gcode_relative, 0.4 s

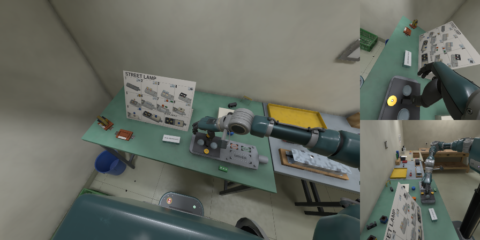R 422 -42 975, 1 2 -100, 37 93 3, 59, tips 15 10 124, 24 84 126, 6 84 125, -10 40 66, -21 39 59. Base. Camera 124 9 1511, 56 12 -82, 20 -98 0

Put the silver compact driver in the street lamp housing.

G91 G1 X-0.1 Y0.0 Z-0.1 A0.0 B0.0 C0.0 S59.0
M100 (base) -38.1 108.8 -6.9
